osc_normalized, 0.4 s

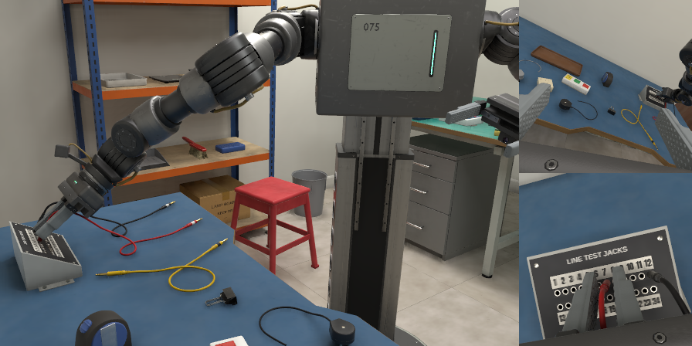R 464 -699 875, 50 -62 -61, -78 -62 0, 16. L 461 87 1087, 55 -83 -14, -78 -56 26, 110. Camera 1269 -205 1265, -95 -9 -31, -10 100 1

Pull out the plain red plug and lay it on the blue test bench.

[-0.006, 0.014, 0.026, 0.000, 0.000, 0.000, 0.99, 0.000, 0.000, 0.000, 0.000, 0.000, 0.000, -1.00]
